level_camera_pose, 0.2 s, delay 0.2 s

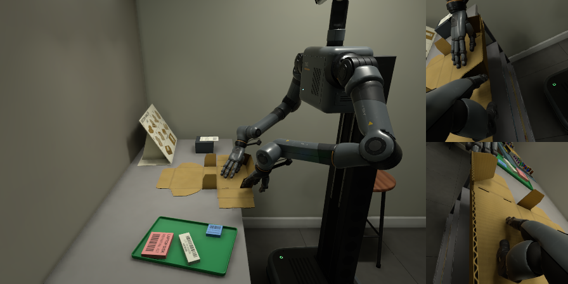R 116 652 1277, -1 100 1, -55 0 -84, 57, tips 26 76 96, 33 143 96, 6 154 100, -22 144 96. L 191 602 965, 7 98 -20, 31 -22 -93, 60, tips 25 -71 104, 34 -144 95, 6 -152 102, -22 -144 97. Base. Camera 1462, -1 35 94, 100 2 0
R529663569499600501445500416057t500500500i500500500m500500500r500500500 L548651491507598480531478407060t500500500i500500500m500500500r500500500 B500500500

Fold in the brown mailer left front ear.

R530667570503600506445507417064t497489514i500503496m500493508 L531651497502599486508486401061i500499499m500497496
